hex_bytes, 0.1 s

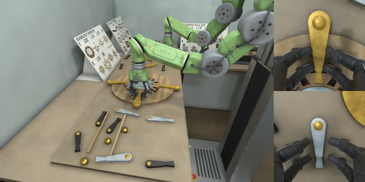R 230 449 1267, 0 100 0, -92 0 40, 31, tips 18 -23 146, 18 24 146, -18 23 147, -18 -23 146. L 8 453 704, 0 100 0, -98 0 18, 22, tips 19 18 146, 18 -20 146, -18 -16 145, -18 14 145. Base. Camera 1304, 0 52 85, 100 0 0

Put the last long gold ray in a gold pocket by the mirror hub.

800800800800800800C148008008008008008008008008008008008008037FE7F4800800800CC68008108028007F08028007E580580080F802800800800
